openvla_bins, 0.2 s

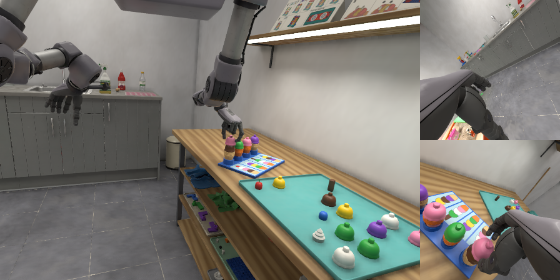R 98 -10 1163, -9 96 27, 87 21 -45, 49, tips 14 13 124, 23 77 126, 5 76 125, -12 41 60, -27 39 54. L -513 -87 923, -30 90 30, 73 42 -54, 96, tips 15 12 123, 26 -105 124, 5 -106 125, -16 -106 122, -40 -102 103. Base. Camera 1211, 8 -96 -27

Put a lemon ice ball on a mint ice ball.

143 113 112 128 128 128 178 129 123 128 129 134 128 128 135 128 128 127 131 128 127 130 128 128 128 128 128 128 255 128 128 128 128 128 128 128 128 128 128 128 128 128 128 128 128 128 128
